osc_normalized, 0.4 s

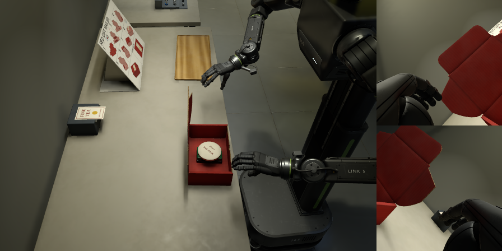R 407 -156 151, 47 17 -87, 82 29 50, 81, tips 13 -9 104, 18 87 105, 3 88 105, -11 88 102, -23 88 86. L 396 296 192, 62 -24 -74, -69 28 -67, 60, tips 12 -3 104, 17 -75 105, 3 -75 105, -10 -76 102, -23 -77 91. Base. Camera 639 867 991, -9 -69 -72, -99 11 1

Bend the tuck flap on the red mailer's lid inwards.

[-0.004, 0.015, 0.004, -0.004, -0.001, 0.000, -1.00, 0.000, 0.000, 0.000, 0.000, 0.000, 0.000, 0.000, 0.000, 0.000, 0.000, 0.000, 0.000, 0.000, 0.000, 0.000, -0.005, 0.015, -0.003, -0.004, -0.001, 0.000, -0.49, 0.000, 0.000, 0.000, 0.000, 0.000, 0.000, 0.000, 0.000, 0.000, 0.000, 0.000, 0.000, 0.000, 0.000, 0.000, -0.161, 0.626, -0.111]
